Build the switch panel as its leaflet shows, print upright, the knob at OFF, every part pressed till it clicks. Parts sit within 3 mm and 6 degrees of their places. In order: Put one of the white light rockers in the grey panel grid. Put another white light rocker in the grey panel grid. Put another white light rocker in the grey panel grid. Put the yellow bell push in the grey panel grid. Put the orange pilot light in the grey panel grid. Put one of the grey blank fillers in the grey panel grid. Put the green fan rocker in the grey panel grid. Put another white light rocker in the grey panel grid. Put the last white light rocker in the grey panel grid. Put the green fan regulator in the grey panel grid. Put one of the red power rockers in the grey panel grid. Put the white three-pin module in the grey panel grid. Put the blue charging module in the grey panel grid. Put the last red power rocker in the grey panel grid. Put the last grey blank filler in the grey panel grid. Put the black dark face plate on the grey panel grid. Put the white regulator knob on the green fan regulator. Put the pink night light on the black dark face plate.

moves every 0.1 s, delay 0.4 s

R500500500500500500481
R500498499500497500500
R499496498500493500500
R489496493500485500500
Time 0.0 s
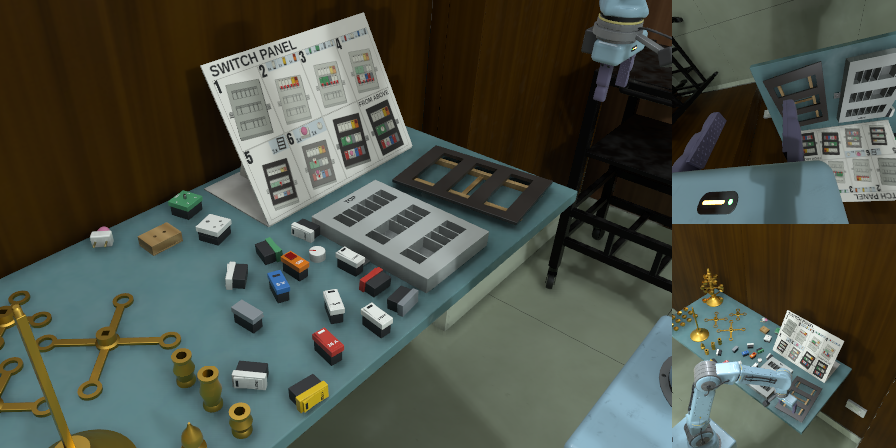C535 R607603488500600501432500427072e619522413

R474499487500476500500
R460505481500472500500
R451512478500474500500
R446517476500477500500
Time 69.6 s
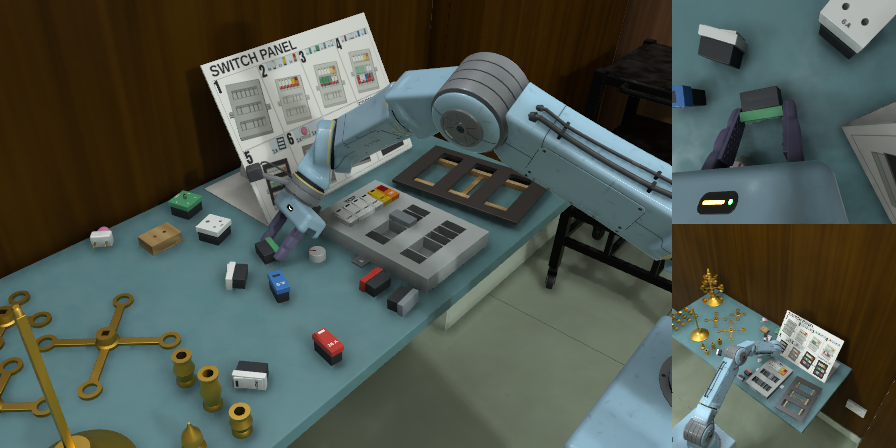C535 R470661469441574467452501588044e545582432

R500493500
R499487502
R491484508501503500500
R483489514500506500500
R483502513500505500500
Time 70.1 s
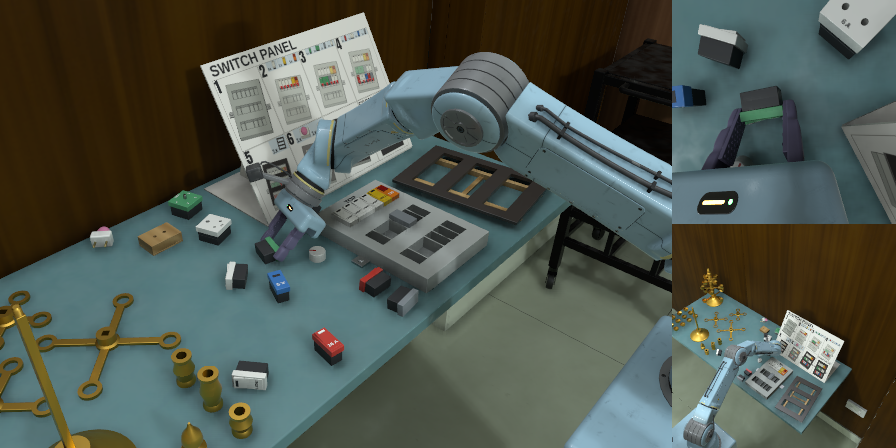C535 R470661469442574467452501588044e545582432

R489516509500503500500
R495517504500502501500
R499511501
R501505500
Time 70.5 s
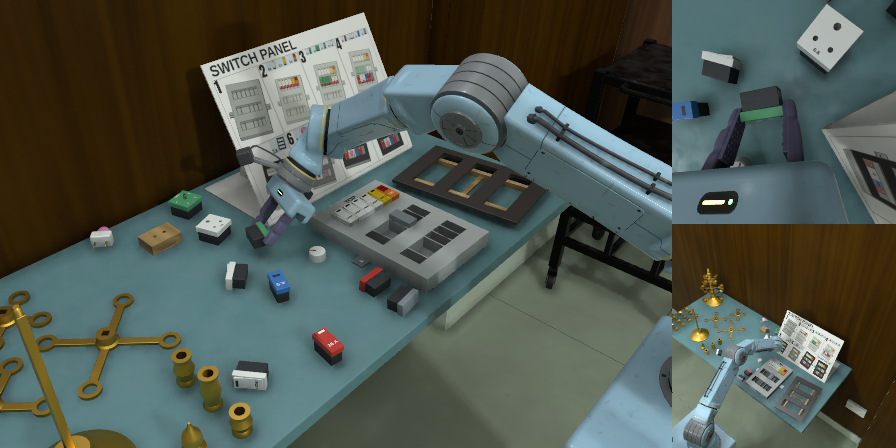C535 R465655473440574470456501590044e545582432

R500502500
hold
hold
hold
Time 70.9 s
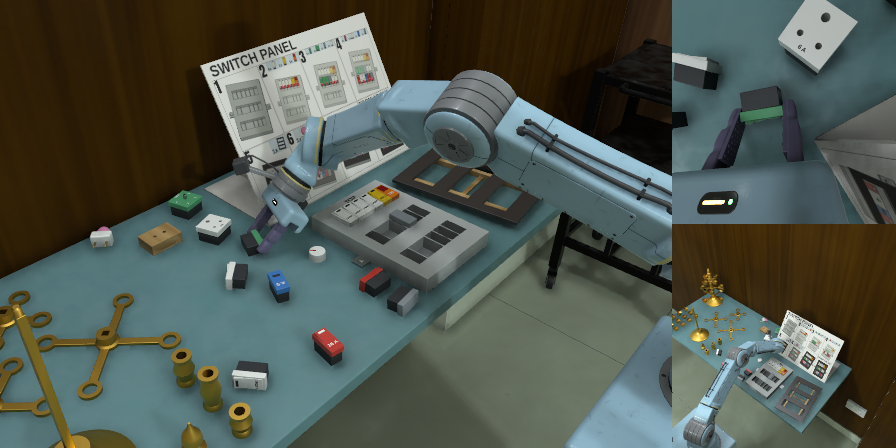C535 R463661474439574472458500591044e543588434

R500502500500500499510
R500502500500500499509
hold
hold
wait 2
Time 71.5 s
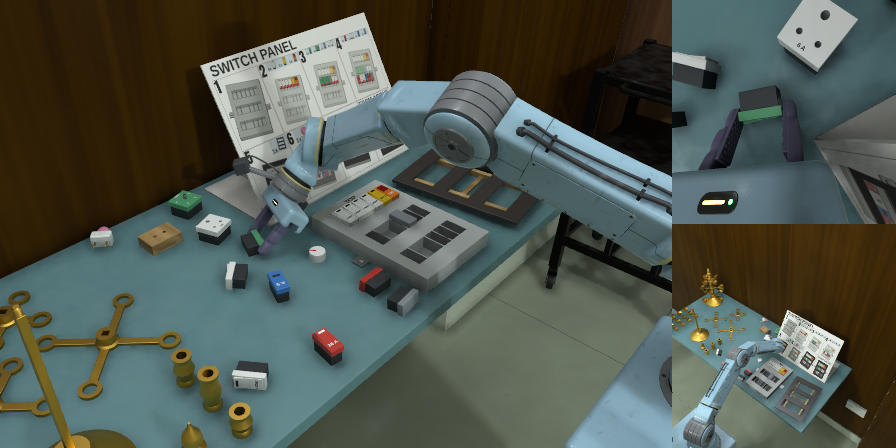C535 R464662475439574471458501591051e543588435

R499491501
R500481502
R505471504500500503500
R510469507498500505500
R511482507498500505500
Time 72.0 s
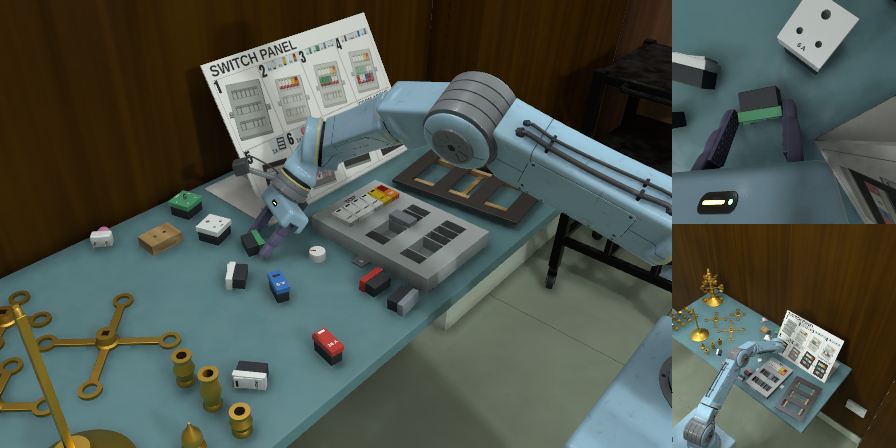C535 R463662474439574471458501591053e543588434

R509499505498500503500
hold
R501502501
hold
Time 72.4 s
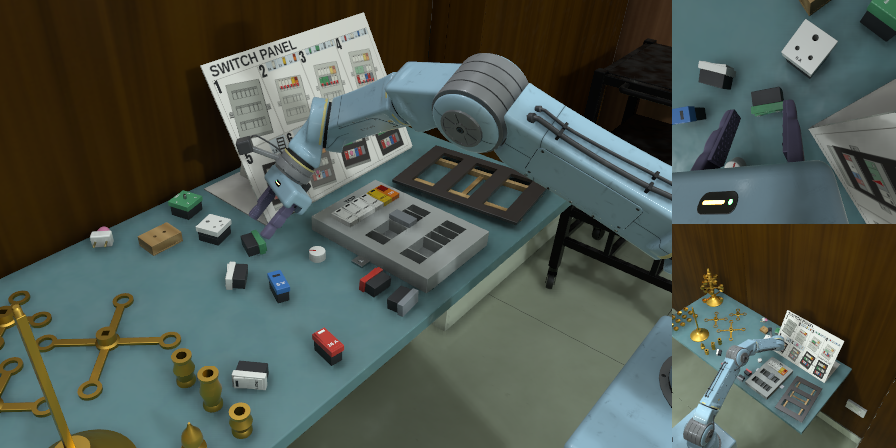C535 R465651476436571471458500591053e547581435

hold
hold
hold
hold
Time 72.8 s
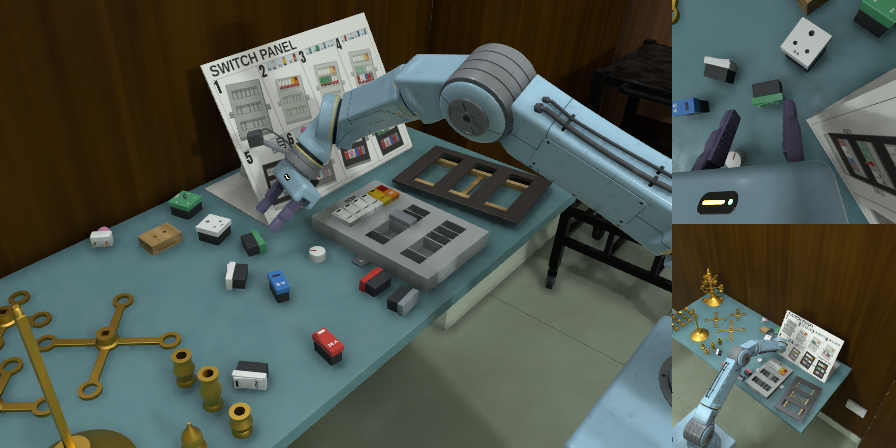C535 R468651477435569470458501591053e548580437

R500503500
R500507499
R499513498500501501500
R497517497
R495518497
R494514498e493512497
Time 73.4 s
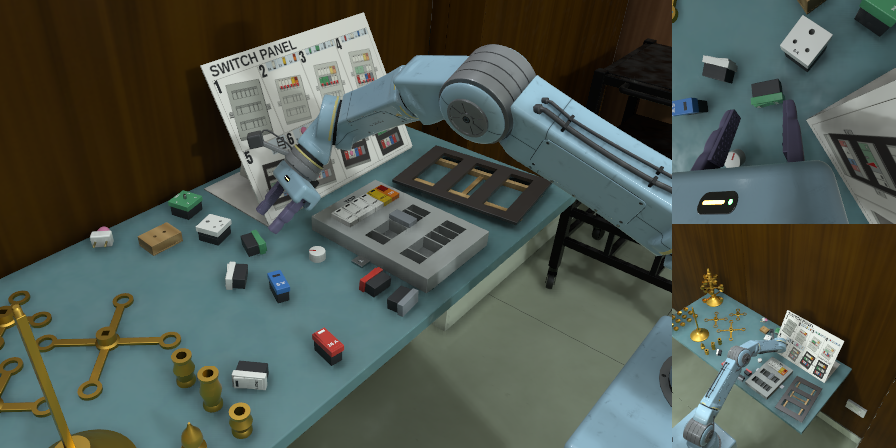C535 R468652477435569470458501591053e548581437

R496510498e494509497
R497506498500500500495
R499503499
R500501498
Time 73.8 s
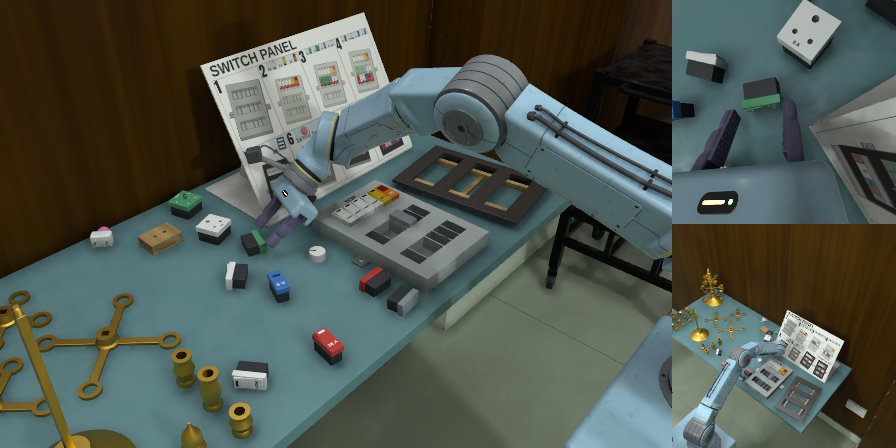C535 R466658476434569470459500591053e547584437

R500500499500500500485
R500500500
R500500500
hold
